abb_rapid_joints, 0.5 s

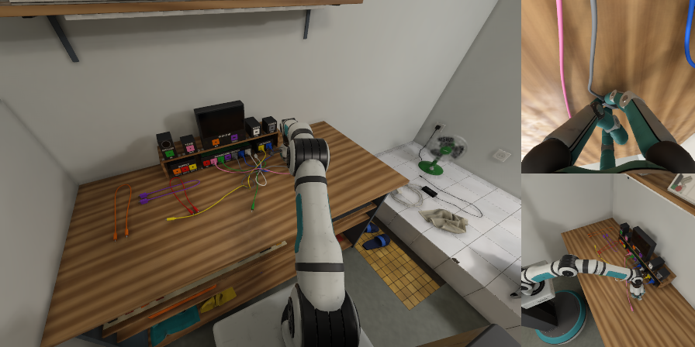R joints 24 59 55 -9 56 40, 732 -339 25, 11 -18 -98, 48 -85 21, 36, tips 0 28 100, 4 -1 144, 14 20 147, -16 20 147, -17 -2 150. Torso joints 583. Base. Camera 19 151 735, 67 -30 -68, -41 -91 0
MoveAbsJ [24.4,58.6,55.4,-8.5,56.2,40.2], vmax, fine, tool0;
g_MoveTo 35.5;
Set_thumb [0.0,27.8,99.6];
Set_index [4.0,-0.7,144.4];
Set_middle [13.7,20.1,146.6];
Set_ring [-15.8,19.5,147.0];
Set_little [-16.6,-1.6,150.2];
Set_torso [583.4];
Set_base [0.0,0.0,0.0];

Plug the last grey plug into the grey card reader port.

MoveAbsJ [24.4,59.2,55.4,-8.6,55.6,40.3], vmax, fine, tool0;
g_MoveTo 34.8;
Set_thumb [0.0,27.7,99.0];
Set_index [-10.2,1.5,135.0];
Set_middle [13.7,20.3,146.6];
Set_ring [-13.5,19.1,146.5];
Set_little [-5.2,-2.0,145.5];
